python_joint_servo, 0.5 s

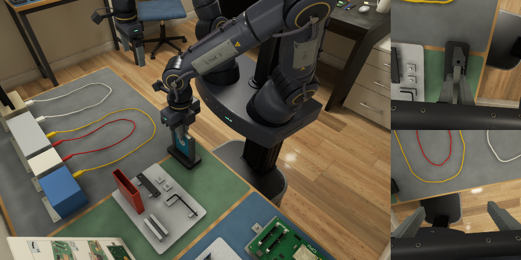R joints -3 9 10 103 -22 74 21, 394 -207 237, 0 0 -100, 0 -100 0, 110. L joints -14 29 10 111 -30 52 -36, 398 92 107, 0 0 -100, -99 -16 0, 9. Torso joints 501. Base. Camera 671 565 699, -39 -57 -72, -82 57 -1
right.servo_j([-0.056, 0.154, 0.180, 1.803, -0.382, 1.293, 0.361])
right.gripper.move(0.110)
left.servo_j([-0.251, 0.514, 0.171, 1.943, -0.524, 0.910, -0.633])
left.gripper.move(0.009)
torso.move(0.501)
base.move(0.000, 0.000, 0.000)

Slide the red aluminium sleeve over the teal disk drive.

right.servo_j([-0.056, 0.155, 0.180, 1.802, -0.383, 1.293, 0.361])
left.servo_j([-0.251, 0.513, 0.171, 1.941, -0.523, 0.913, -0.635])
left.gripper.move(0.025)
